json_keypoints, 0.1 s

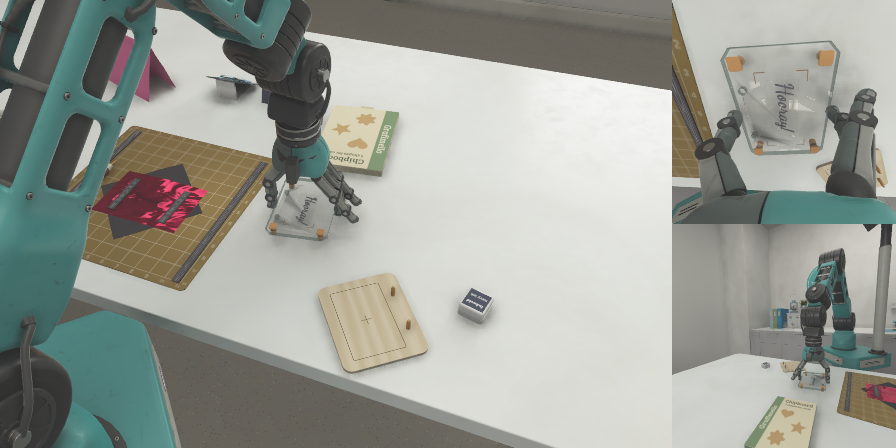R 404 292 31, 0 0 -100, 82 -57 0, 85, tips 0 -51 123, 19 74 118, 0 49 124, -19 76 117. Camera 200 -330 623, 27 66 -70, 92 -40 -3
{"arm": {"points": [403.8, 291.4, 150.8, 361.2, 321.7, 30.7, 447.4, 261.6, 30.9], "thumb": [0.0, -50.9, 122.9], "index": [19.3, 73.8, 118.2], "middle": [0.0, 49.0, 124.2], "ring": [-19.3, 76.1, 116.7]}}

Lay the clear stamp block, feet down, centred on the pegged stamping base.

{"arm": {"points": [403.9, 291.9, 154.7, 367.2, 318.0, 34.7, 441.4, 266.2, 34.8], "thumb": [0.0, -15.1, 119.9], "index": [19.3, 75.3, 117.2], "middle": [0.0, -2.6, 113.4], "ring": [-19.3, 73.1, 118.7]}}
